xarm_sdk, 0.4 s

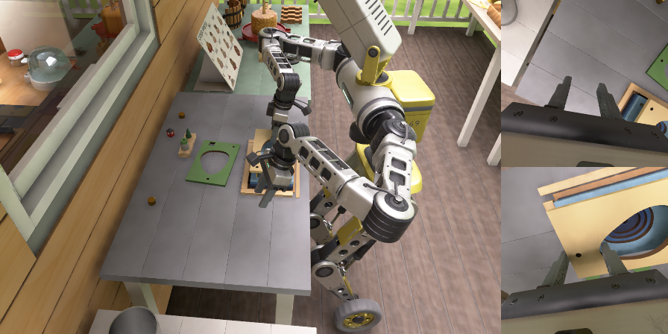R 311 -113 90, 19 -4 -98, 19 98 0, 56. L 397 261 169, 37 4 -93, 11 -99 0, 45. Base. Camera 480 1007 956, -5 -74 -67, -100 9 -2
right.set_servo_cartesian([311.0, -112.6, 90.3, -179.8, 11.5, 169.2])
right.set_gripper_position(432)
left.set_servo_cartesian([396.5, 260.7, 169.4, -180.0, -22.2, 6.5])
left.set_gripper_position(347)
base.move(0.0, 0.0, 0.0)

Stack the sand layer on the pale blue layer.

right.set_servo_cartesian([310.9, -112.3, 66.7, -180.0, 11.4, 169.1])
right.set_gripper_position(355)
left.set_servo_cartesian([396.3, 260.8, 169.3, -180.0, -22.2, 6.5])
